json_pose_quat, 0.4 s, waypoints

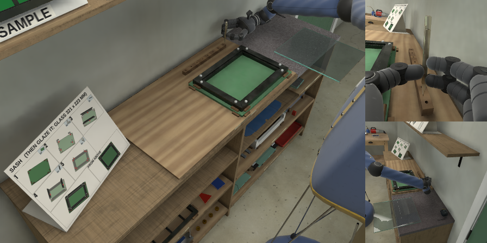R 831 -627 107, 42 90 -8, 90 -42 9, 2, tips 0 -15 159, 15 10 160, -15 10 160. Base. Camera 162 823 1124, 37 -58 -73, -84 -54 0
{"arm": {"position": [0.831, -0.627, 0.107], "rotation": [0.337, -0.602, -0.422, -0.589], "gripper": 0.002, "thumb": [0.000, -0.015, 0.159], "index": [0.015, 0.010, 0.160], "middle": [-0.015, 0.010, 0.160]}, "base": [0.000, 0.000, 0.000]}

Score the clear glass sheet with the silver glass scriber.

{"arm": {"position": [0.833, -0.627, 0.105], "rotation": [0.335, -0.602, -0.421, -0.590], "gripper": 0.000, "thumb": [0.000, -0.007, 0.154], "index": [0.015, 0.003, 0.156], "middle": [-0.015, 0.003, 0.157]}, "base": [0.000, 0.000, 0.001]}
